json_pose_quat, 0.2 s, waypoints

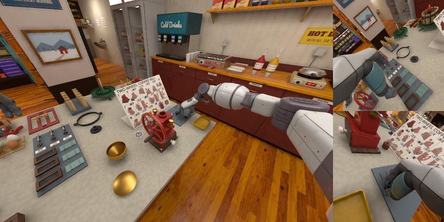R 813 -387 29, 0 0 -100, 36 93 0, 13, tips 21 41 154, 34 74 155, 9 74 155. L 666 424 336, 0 0 -100, -98 -18 0, 83, tips 22 -6 153, 34 -109 155, 9 -109 154. Base. Head -18 37. Camera 213 -27 601, 76 -25 -61, -31 -95 0
{"right": {"position": [0.813, -0.387, 0.029], "rotation": [0.001, 0.183, 0.983, 0.002], "gripper": 0.013, "thumb": [0.021, 0.041, 0.154], "index": [0.034, 0.074, 0.155], "middle": [0.009, 0.074, 0.155]}, "left": {"position": [0.666, 0.424, 0.336], "rotation": [0.001, 0.768, -0.641, -0.002], "gripper": 0.083, "thumb": [0.022, -0.006, 0.153], "index": [0.034, -0.109, 0.155], "middle": [0.009, -0.109, 0.154]}, "base": [0.000, 0.000, 0.000], "head": [-0.317, 0.651]}

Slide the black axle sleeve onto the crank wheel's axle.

{"right": {"gripper": 0.000, "thumb": [0.022, 0.052, 0.151], "index": [0.033, 0.068, 0.153], "middle": [0.009, 0.070, 0.153]}, "left": {"index": [0.034, -0.110, 0.155], "middle": [0.009, -0.110, 0.154]}}
